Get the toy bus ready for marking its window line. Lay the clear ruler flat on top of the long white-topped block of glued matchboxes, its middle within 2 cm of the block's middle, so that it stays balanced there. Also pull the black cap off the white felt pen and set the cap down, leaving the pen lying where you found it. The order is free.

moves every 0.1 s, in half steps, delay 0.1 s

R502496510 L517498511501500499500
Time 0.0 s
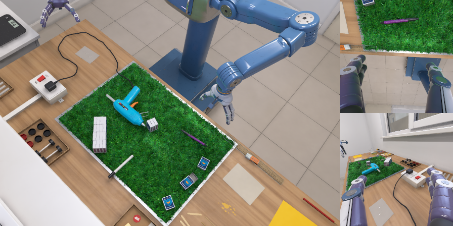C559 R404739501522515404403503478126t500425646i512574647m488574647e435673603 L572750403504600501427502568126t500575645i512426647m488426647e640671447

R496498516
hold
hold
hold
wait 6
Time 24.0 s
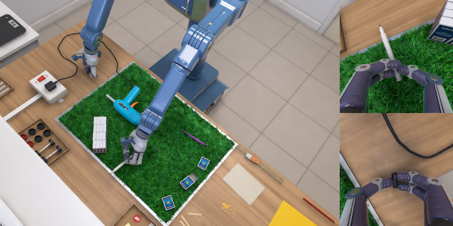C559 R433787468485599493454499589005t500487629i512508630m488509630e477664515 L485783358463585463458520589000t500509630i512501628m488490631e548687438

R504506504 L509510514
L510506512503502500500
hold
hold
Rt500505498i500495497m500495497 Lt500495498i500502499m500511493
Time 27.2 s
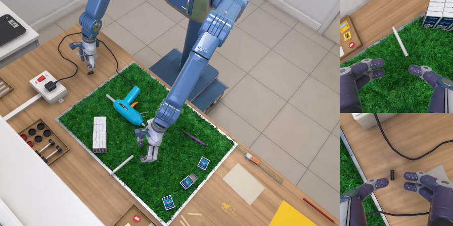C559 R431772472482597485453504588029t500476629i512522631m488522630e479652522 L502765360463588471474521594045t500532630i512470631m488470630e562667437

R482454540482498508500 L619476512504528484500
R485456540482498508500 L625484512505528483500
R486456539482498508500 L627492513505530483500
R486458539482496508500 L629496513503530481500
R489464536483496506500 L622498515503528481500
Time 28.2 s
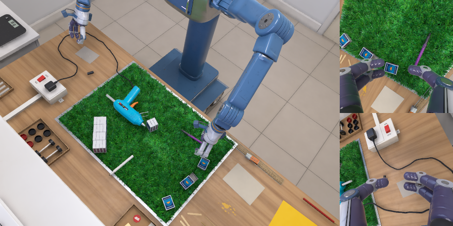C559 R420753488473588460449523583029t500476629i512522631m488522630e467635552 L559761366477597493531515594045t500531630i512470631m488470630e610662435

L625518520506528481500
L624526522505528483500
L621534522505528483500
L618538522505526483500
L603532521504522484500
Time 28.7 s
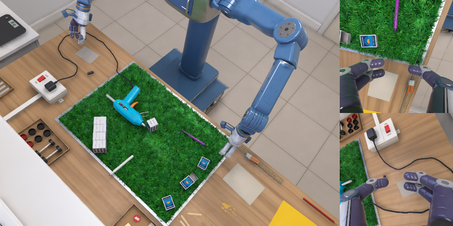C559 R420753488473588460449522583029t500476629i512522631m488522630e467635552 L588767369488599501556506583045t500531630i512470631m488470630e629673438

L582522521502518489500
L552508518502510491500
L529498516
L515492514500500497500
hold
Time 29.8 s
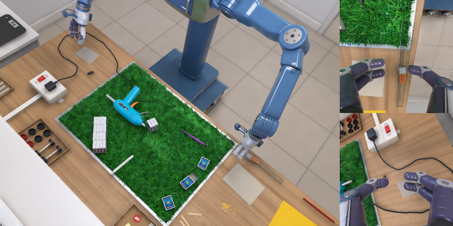C559 R420753488473588460449522583029t500476629i512522631m488522630e467635552 L604774370497600504567499574045t500531630i512470631m488470630e635680439

hold
hold
L519510523
L525528531
R511506502 L530536536
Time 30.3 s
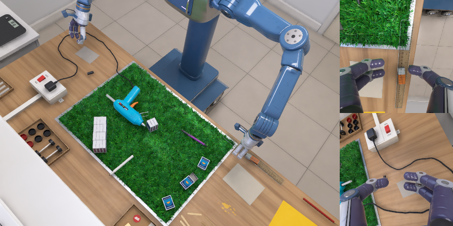C559 R420753488473588460449522583029t500476629i512522631m488522630e467635552 L605776371497600504567499574045t500531630i512470631m488470630e636681440

L527536533
L520528526
L514520521
L511506515
L509496514
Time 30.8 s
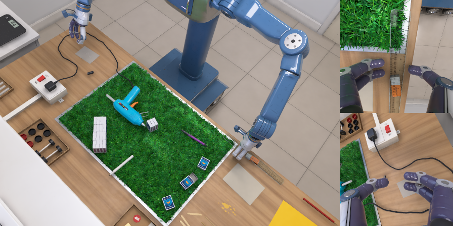C559 R420753488473588460449522583029t500476629i512522631m488522630e468635552 L607786374497600504567499574045t500531630i512470631m488470630e638686440

hold
hold
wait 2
Lt500494500i500505500m500505500
hold
Li500505500
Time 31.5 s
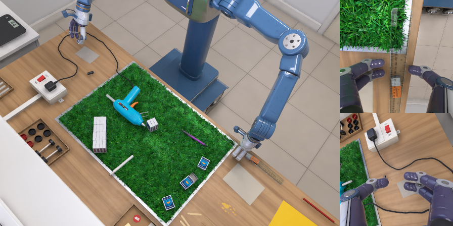C559 R420753488473588460449522583029t500476629i512522631m488522630e468635552 L607786374497600504567499574043t500530630i512470631m488471630e637685440

Lt500497500i500505500m500505500
Lt500498500i500505500m500505500
Lt500503500i500505500m500505500
Li500505500m500505500
Li500505500m500505500
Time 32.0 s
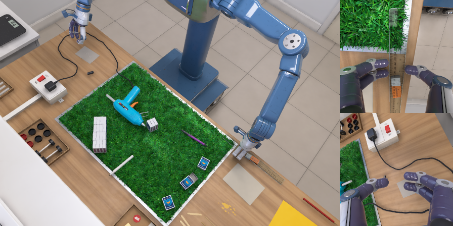C559 R420753488473588460449522583029t500476629i512522631m488522630e468635552 L607786374497600504567499574030t500525630i512478630m488478630e637685440

Li500505500m500505500
Li500505500m500505500
Li500505500m500505500
Li500505500m500500501
Lt500497500i500501500m500501500
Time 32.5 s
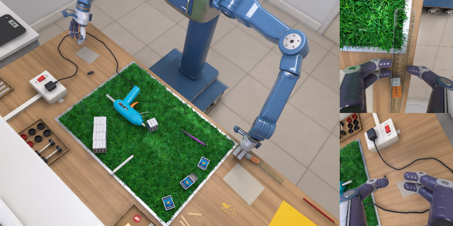C559 R420753488473588460449522583029t500476629i512522631m488522630e468635552 L607786374497600504567499574027t500529630i512485631m488485631e637685440

Lt500493499i500500499m500501499
Lt500491497i500502498m500503498
Lt500492498
Lt500494498i500504498
Lt500497499i500503499
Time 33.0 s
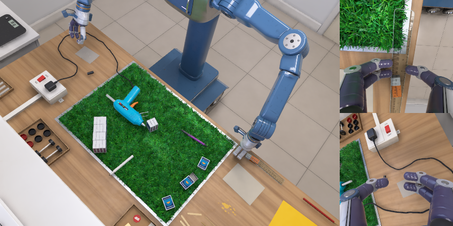C559 R420753488473588460449522583029t500476629i512522631m488522630e468635552 L607786374497600504567499574023t500525629i512485630m488485630e637685440

hold
hold
hold
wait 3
L511488518
L511482518
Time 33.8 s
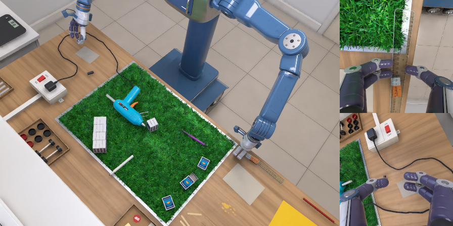C559 R420753488473588460449522583029t500476629i512522631m488522630e468635552 L607786374497600504567499574023t500525629i512486630m488485630e637685440

L511474515
L509468514
L506462511
L503460508
L500456506
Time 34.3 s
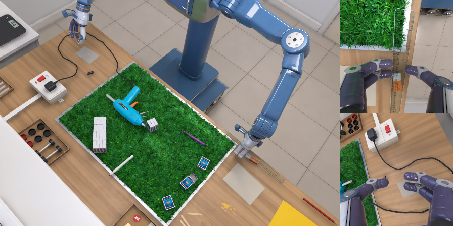C559 R420753488473588460449522583029t500476629i512522631m488522630e468635552 L607781373497600504567499574023t500525629i512486630m488485630e639686441

L499458504
L502468507
hold
hold
Lm500502500
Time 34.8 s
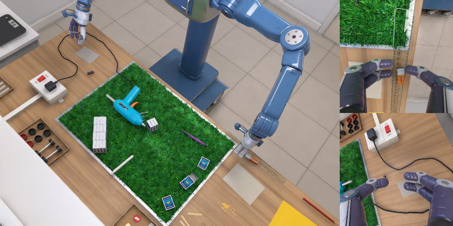C559 R420753488473588460449522583029t500476629i512522631m488522630e468635552 L605775371497600504567499574023t500525629i512486630m488485630e637682440

L508490518
L487478523500502500500
L460464531499506501500
L441454538497508503500
L431452540499508504500
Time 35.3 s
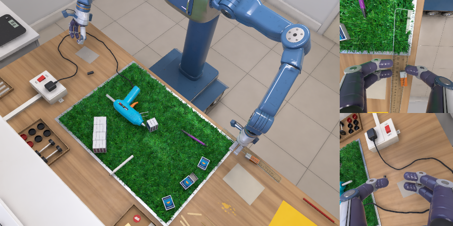C559 R420753488473588460449522583029t500476629i512522631m488522630e468635552 L596771374496600503570501572023t500525629i512486630m488485630e637679441

L427454539499508504500
L422462537499510504500
L418474533497512506500
L413484529497512506500
L411490526496512507500
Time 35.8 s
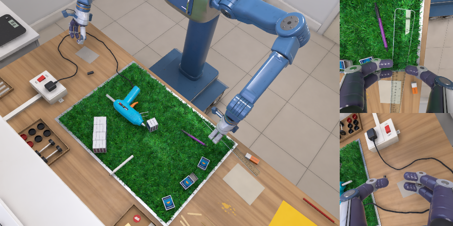C559 R420753488473588460449522583029t500476629i512522631m488522630e468635552 L575763380494600501575504566023t500525629i512486630m488485630e628668440

L408494524496514507500
L406496522496514507500
L409496522496514507500
L407496521496514507500
L406496520496514507500
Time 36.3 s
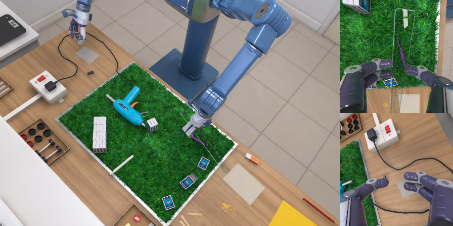C559 R420753488473588460449522583029t500476629i512522631m488522630e468635552 L549762384490599499583509556023t500525629i512486630m488485630e603655438

L405496518495514509500
L405496518495514509500
L402496518495514509500
L403496520496514507500t500494499i500504500m500504499
L405496518496514507500
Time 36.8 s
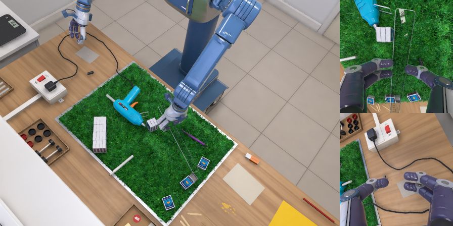C559 R420753488473588460449522583029t500476629i512522631m488522630e468635552 L524762388485599496588515545023t500525629i512486630m488485630e577651442

L402496518498514509500
L403496520498514509500
L403496520495514509500
L402496518495514509500
L400494520496514507500
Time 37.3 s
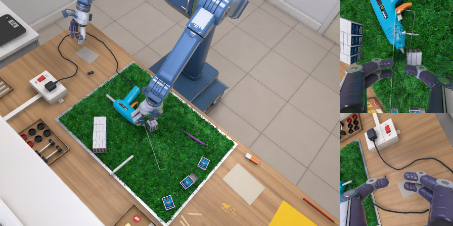C559 R420753488473588460449522583029t500476629i512522631m488522630e468635552 L498762393480598496592521533021t500525631i512486631m488486631e556654448

L403494520496516507500
L403496523496516507500
L405500521498516509500
L405504521496514510500
L412512522496514507500
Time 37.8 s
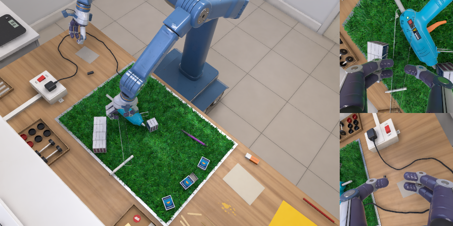C559 R420753488473588460449522583029t500476629i512522631m488522630e468635552 L472762397475597496595525520020t500524631i512487631m488486631e541663453

L425522526497514506500
L447524528499512504500
L464520524500510503500
L486508515
L508508515501502501500
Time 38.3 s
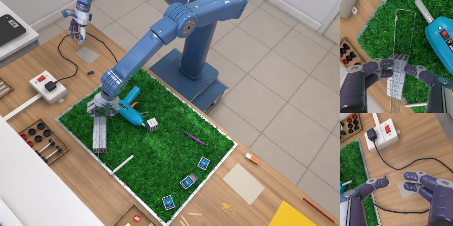C559 R420753488473588460449522583029t500476629i512522631m488522630e468635552 L455766401472596497595528510020t500524631i512487631m488487631e532678455

L516506515
hold
hold
L519510518
hold
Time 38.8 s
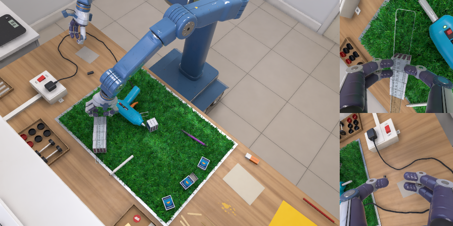C559 R420753488473588460449522583029t500476629i512522631m488522630e468635552 L454765400470595496595530510020t500524631i512487631m488487631e531680455

L521518519504500498500
L522530520506502500500
L523538519507502501500
L522534517507502501500
L521528519506502500500
